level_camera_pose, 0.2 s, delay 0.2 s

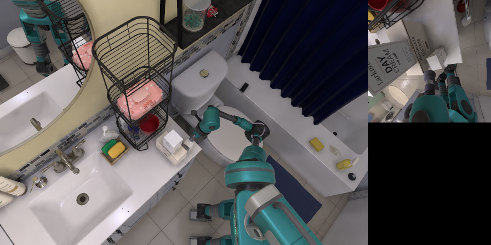R 162 1140 415, -36 92 -14, 72 37 59, 40. Camera 1288, 10 91 40, 99 -11 0
R541785354464592486572537559040

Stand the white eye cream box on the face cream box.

R542787354472596493576526560040
